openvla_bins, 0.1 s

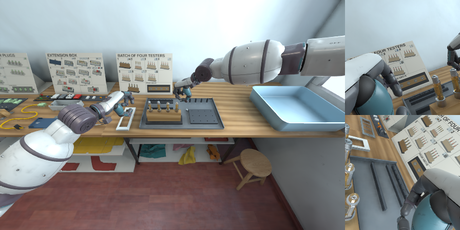R 55 -96 731, 0 70 71, -74 -48 47, 0, tips 24 42 134, 27 69 136, 9 54 81. L -217 -44 622, 39 25 88, -7 97 -24, 10, tips 24 -36 133, 26 -80 135, 9 -54 93. Base. Head 0 45. Camera 543, 0 -71 -71

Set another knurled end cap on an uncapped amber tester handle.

126 126 122 128 111 110 1 128 128 128 128 128 128 128 128 128 128 128 128 128 128 128 23 128 128 128 128 128 128 128 128 128 128 128 128 128 128
